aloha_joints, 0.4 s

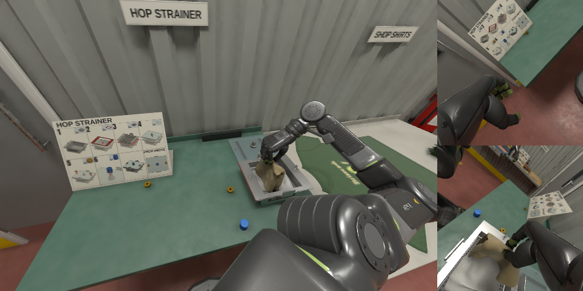R joints 127 123 -106 111 115 -94 -63, 206 -477 159, 2 4 -100, 49 87 5, 1, tips 16 33 125, 21 49 125, 8 49 126, -13 47 122, -28 49 109. L joints 47 92 -47 105 112 -58 -37, 389 412 154, 0 0 -100, -71 71 0, 46, tips 15 -17 124, 21 -77 125, 4 -77 125, -12 -77 121, -28 -80 109. Torso joints 328. Base. Head -43 39. Camera 60 -59 570, 56 -53 -64, -69 -73 1
[0.822, 1.599, -0.818, 1.837, 1.958, -1.008, -0.650, 0.48, 0.015, -0.017, 0.124, 0.021, -0.077, 0.125, 0.004, -0.077, 0.125, -0.012, -0.077, 0.121, -0.028, -0.080, 0.109, 2.210, 2.141, -1.853, 1.938, 2.006, -1.642, -1.105, 0.01, 0.016, 0.033, 0.125, 0.021, 0.049, 0.125, 0.008, 0.049, 0.126, -0.013, 0.047, 0.122, -0.028, 0.049, 0.109, 0.328, 0.000, 0.000, 0.000, -0.756, 0.679]

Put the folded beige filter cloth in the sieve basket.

[0.823, 1.597, -0.818, 1.836, 1.957, -1.009, -0.649, 0.48, 0.015, -0.016, 0.124, 0.021, -0.078, 0.125, 0.004, -0.077, 0.125, -0.012, -0.078, 0.121, -0.028, -0.080, 0.109, 2.219, 2.220, -1.944, 1.776, 2.009, -1.648, -1.347, 0.00, 0.020, 0.073, 0.104, 0.019, 0.028, 0.114, 0.005, 0.037, 0.119, -0.013, 0.047, 0.122, -0.028, 0.048, 0.109, 0.328, 0.000, 0.000, 0.000, -0.754, 0.679]
